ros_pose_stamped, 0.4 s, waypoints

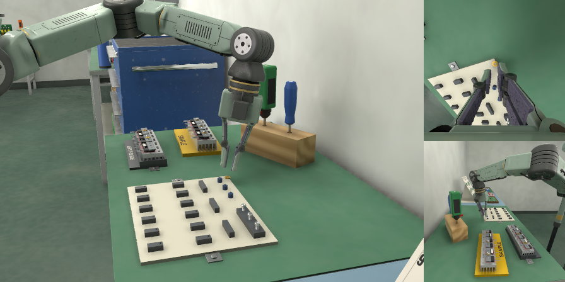R 723 -100 811, -20 -1 -98, 93 -32 -18, 12. Base. Camera 499 -941 1130, 20 93 -30, 98 -22 -1
pose: {position: {x: 0.7231, y: -0.0998, z: 0.8112}, orientation: {x: -0.809, y: -0.580, z: 0.084, w: 0.052}}
gripper: {position: 0.0117}
base: {forward: 0.0000, left: 0.0000, turn_left: 0.000}

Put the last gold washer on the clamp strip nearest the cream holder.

pose: {position: {x: 0.7280, y: -0.0912, z: 0.8048}, orientation: {x: -0.693, y: -0.710, z: 0.092, w: 0.083}}
